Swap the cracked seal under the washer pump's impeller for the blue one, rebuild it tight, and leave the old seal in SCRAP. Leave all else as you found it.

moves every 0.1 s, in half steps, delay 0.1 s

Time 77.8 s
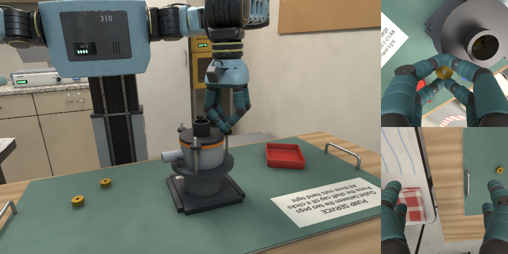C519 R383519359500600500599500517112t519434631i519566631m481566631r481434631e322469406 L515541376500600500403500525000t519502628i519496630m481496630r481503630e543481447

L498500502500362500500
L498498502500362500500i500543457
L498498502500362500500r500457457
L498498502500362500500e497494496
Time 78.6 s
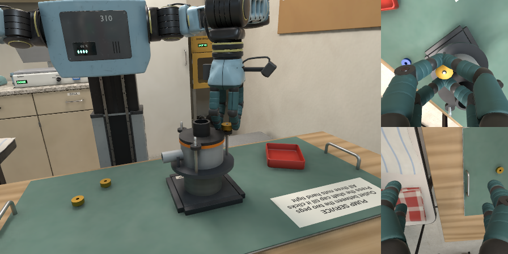C519 R383519359500600500599500517112t519434631i519566631m481566631r481434631e322469406 L515541376500600500485500401000t519503629i519494631m481496630r481504631e543480447

L498498502500362500500
L498500502500362500500e497496494
L498500502500362500500
L498498502500362500500
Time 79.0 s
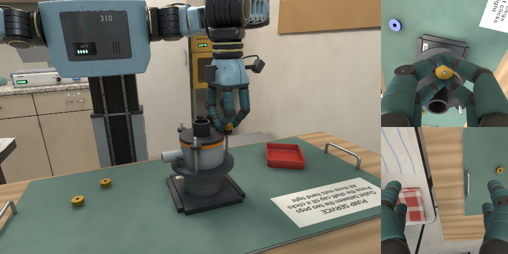C519 R383519359500600500599500517112t519434631i519566631m481566631r481434631e322468406 L515541376500600500563500423000t519503629i519494631m481496630r481504631e543480447

L498498502500362500500
L498498502500362500500
L498500502500362500500e497498494
L498500502500362500500
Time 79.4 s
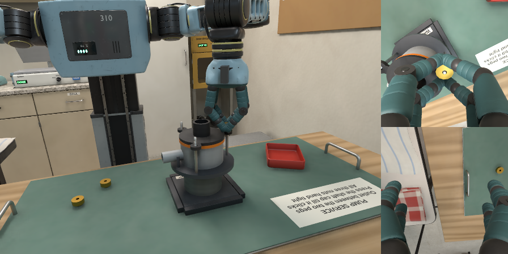C519 R383519359500600500599500517112t519434631i519566631m481566631r481434631e322468406 L515541376500600500600500495000t519503629i519494631m481496630r481504631e543480447

L498498502500362500500
L498498502500370500500t500472478i500544456m500542458r500457457
L498498502500410500500t500480486i500536470m500534472r500465471
L498498502500454500500t500497497i500514491m500512492r500488491
